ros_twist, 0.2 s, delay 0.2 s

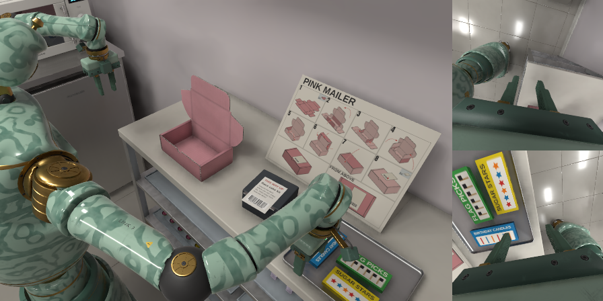R 435 -612 84, 1 1 -100, -100 0 -1, 72. L 415 245 173, -1 -1 -100, 100 -1 -1, 36. Base. Camera -1 -801 775, 52 56 -65, 73 -69 0

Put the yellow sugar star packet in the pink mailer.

right_twist: {linear: {x: 0.000, y: 0.000, z: 0.000}, angular: {x: 0.00, y: 0.00, z: 0.00}}
right_gripper: {position: 0.072}
left_twist: {linear: {x: 0.000, y: 0.000, z: 0.000}, angular: {x: 0.00, y: 0.00, z: 0.00}}
left_gripper: {position: 0.036}
cmd_vel: {linear: {x: 0.088, y: -0.180}, angular: {z: -0.02}}
